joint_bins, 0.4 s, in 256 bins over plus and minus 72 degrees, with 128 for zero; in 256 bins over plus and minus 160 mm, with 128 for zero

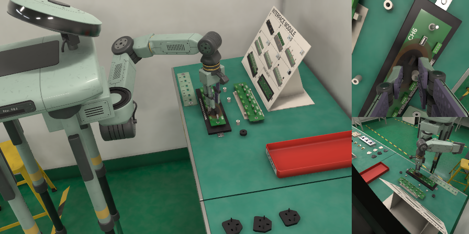R joints -80 103 72 119 70 99 26, 605 120 82, 1 0 -100, -94 -35 -1, 22. Torso joints 569. Base. Camera 253 -1074 939, 13 79 -59, 96 -24 -11

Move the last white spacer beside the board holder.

122 127 133 133 131 123 174 46 129 128 128 128
